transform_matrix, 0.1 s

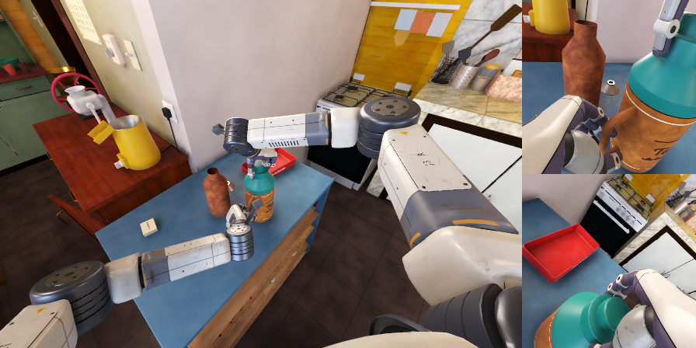R 623 -217 997, 0 0 -100, 50 -87 0, 61, tips 15 7 124, 24 83 125, 6 82 125, -10 43 56, -22 42 51. L 555 -156 862, 34 -62 -71, -88 -48 0, 18, tips 15 -31 124, 21 -63 125, 4 -63 126, -12 -64 122, -28 -66 110. Base. Head -21 43. Camera 127 -30 1469, 68 -26 -68, -36 -93 0
right matrix: 0.865 0.501 0.000 0.623 0.501 -0.865 -0.001 -0.217 0.000 0.001 -1.000 0.997; gripper: 0.061; thumb: 0.015 0.007 0.124; index: 0.024 0.083 0.125; middle: 0.006 0.082 0.125; ring: -0.010 0.043 0.056; little: -0.022 0.042 0.051
left matrix: 0.336 -0.880 0.337 0.555 -0.621 -0.476 -0.623 -0.156 0.708 0.000 -0.706 0.862; gripper: 0.018; thumb: 0.015 -0.031 0.124; index: 0.021 -0.063 0.125; middle: 0.004 -0.063 0.126; ring: -0.012 -0.064 0.122; little: -0.028 -0.066 0.110
base: 0.000 0.000 0.000
head: -0.368 0.747

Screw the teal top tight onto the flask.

right matrix: 0.750 0.662 0.001 0.622 0.662 -0.750 -0.001 -0.218 0.000 0.001 -1.000 0.999; gripper: 0.076; thumb: 0.015 0.000 0.124; index: 0.024 0.091 0.125; middle: 0.006 0.092 0.125; ring: -0.010 0.042 0.059; little: -0.021 0.041 0.053
left matrix: 0.336 -0.880 0.337 0.555 -0.621 -0.476 -0.623 -0.156 0.708 0.001 -0.706 0.862; thumb: 0.015 -0.030 0.124; index: 0.021 -0.064 0.125; middle: 0.004 -0.062 0.126
head: -0.367 0.747
